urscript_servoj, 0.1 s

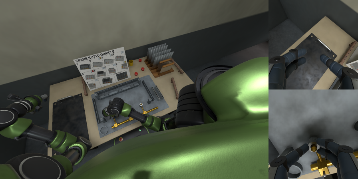R joints -47 -9 125 17 -80 155, 305 71 42, 0 0 -100, -26 -97 0, 15, tips 0 -17 145, 12 15 146, -12 15 146. L joints 36 10 139 43 -107 110, 481 417 256, 46 31 -83, 62 -78 5, 30, tips 0 24 146, 12 -23 147, -12 -23 147. Torso joints 583. Base. Camera 92 -24 770, 44 -19 -88, -39 -92 0
servoj([-0.8280, -0.1574, 2.1840, 0.3054, -1.3922, 2.7065]) # right
rq_move(224) # right
set_thumb([0.000, -0.017, 0.145]) # right
set_index([0.012, 0.015, 0.146]) # right
set_middle([-0.012, 0.015, 0.146]) # right
servoj([0.6240, 0.1797, 2.4304, 0.7544, -1.8606, 1.9235]) # left
rq_move(194) # left
set_thumb([0.000, 0.024, 0.146]) # left
set_index([0.012, -0.023, 0.147]) # left
set_middle([-0.012, -0.023, 0.147]) # left
set_torso([0.583])
set_base([0.000, 0.000, 0.0000])

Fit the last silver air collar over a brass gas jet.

servoj([-0.8284, -0.1590, 2.1825, 0.3058, -1.3893, 2.7063]) # right
rq_move(217) # right
set_thumb([0.000, -0.020, 0.145]) # right
set_index([0.012, 0.017, 0.146]) # right
set_middle([-0.012, 0.017, 0.146]) # right
set_thumb([0.000, 0.024, 0.145]) # left
set_index([0.012, -0.023, 0.146]) # left
set_middle([-0.012, -0.023, 0.146]) # left
set_base([0.000, 0.000, 0.0003])
